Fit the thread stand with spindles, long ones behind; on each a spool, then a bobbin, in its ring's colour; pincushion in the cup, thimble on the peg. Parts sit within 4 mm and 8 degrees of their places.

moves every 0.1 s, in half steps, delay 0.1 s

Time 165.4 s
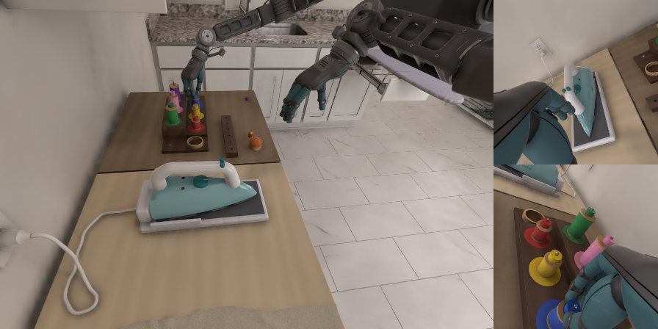C543 R454624489499600498449497414012t516533624i524560625m506560625r490543556e542552549 L543579389500600500591500543096t515512623i521394624m504394625r487393622e602527316

Rt500497500i500503500m500503500
R503502499500500500500t500496500i500505500m500505500
R502500501500498500500t500484500i501516500m500516500r500498504
Rt500483500i500515500m500520500r500499505
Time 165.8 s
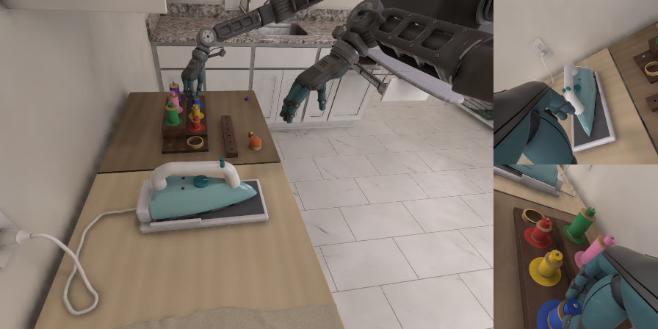C543 R454624489499600498449498414026t515526624i524568625m507566625r490542557e542552549 L543579389500600500590500543096t515512623i521394624m504394625r487393622e602527316

R498494499t500489500i499510500m499518500r500499505
R498486499m500505500r500499506
R500482500m500498500
R499484502m500495500
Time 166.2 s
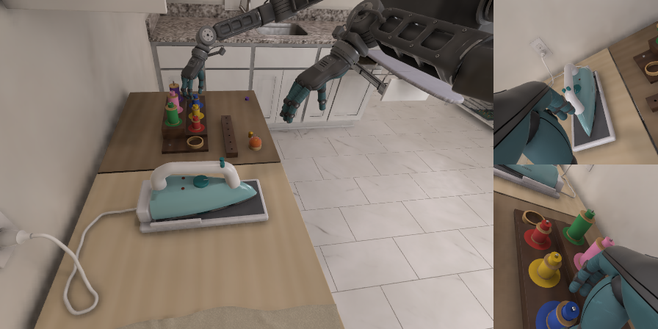C543 R454622489498600498449497414049t515515624i523577625m506580625r490540565e542551550 L543579389500600500591500543096t515512623i521394624m504394625r487393622e602527316

R500490500
Rr500500501
hold
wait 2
Re510524492
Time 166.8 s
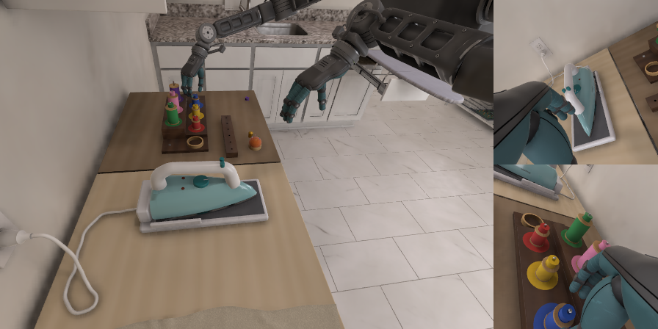C543 R454620489498600498449497414047t515515624i523577625m506577625r490540566e542550550 L543579389500600500590500543096t515512623i521394624m504394625r487393622e602527316

Re519544484
R502502501e523552477
Re521550473
Re521550468
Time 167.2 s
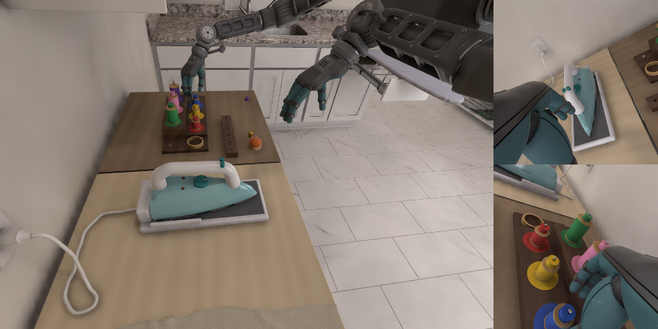C543 R454620489499600498449497414047t515515624i523577625m506577625r490540566e546560545 L543579389500600500590500543096t515512623i521394624m504394625r487393622e602527316

R501502503e520550463
Re519548457
Re516546454
Re514544450
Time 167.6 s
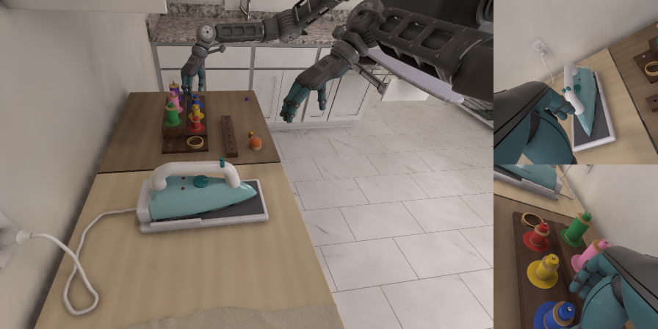C543 R454620489499600498450497414047t515515624i523577625m506577625r490540566e550570537 L543579389500600500591500543096t515512623i521394624m504394625r487393622e602527316

R500500500e512542444
R500500500e508530456
Re504514477
R499500502502502501500
